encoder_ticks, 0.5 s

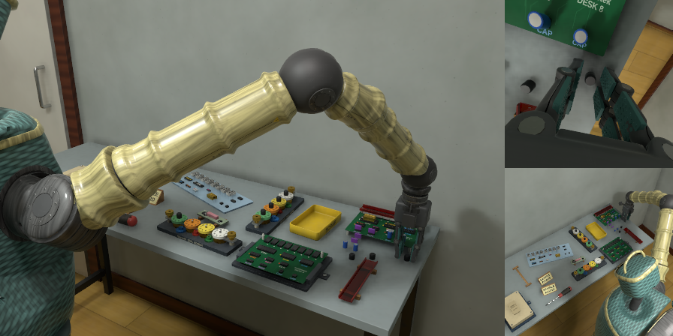R joints 141 48 -12 79 -33 -51 -19, 675 -773 30, 0 0 -100, -4 -100 0, 27. Torso joints 546. Base. Camera -483 -908 715, 82 43 -38, 46 -89 0
3652,2590,1906,2947,1674,1467,1830,27,546,0,0,2048

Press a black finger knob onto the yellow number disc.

3646,2594,1909,2948,1671,1474,1831,27,545,0,0,2048
